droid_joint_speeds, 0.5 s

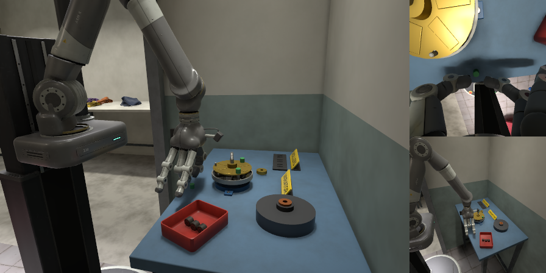R joints -33 21 -16 132 -1 34 94, 431 110 35, 0 -4 -100, -2 -100 4, 22, tips 0 -24 158, 30 122 159, 0 22 160, -30 125 157. Torso joints 764. Base. Camera 781 -529 361, -41 87 -26, 91 41 -4

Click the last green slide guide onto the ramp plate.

[0.03, 0.07, 0.03, 0.00, 0.07, -0.09, -0.01, 0.85, 0.000, 0.000, 0.000, 0.000, 0.000, 0.000, 0.000, 0.000, 0.000, 0.000, 0.000, 0.000, 0.000, 0.000, 0.000, 0.000]
